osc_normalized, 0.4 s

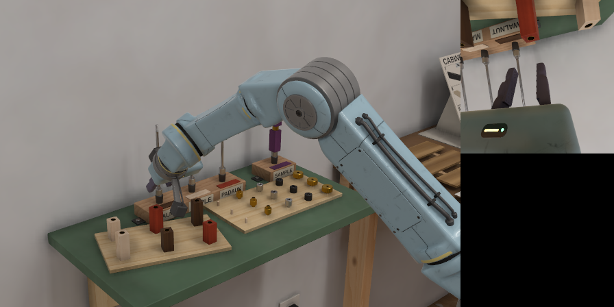R 751 134 993, 67 -3 -74, 4 100 0, 33. Base. Camera -316 831 1598, 70 -60 -39, -64 -77 1

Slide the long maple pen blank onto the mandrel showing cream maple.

[-0.226, 0.527, -0.035, 0.003, 0.014, -0.121, 0.08, 0.000, 0.000, 0.000]
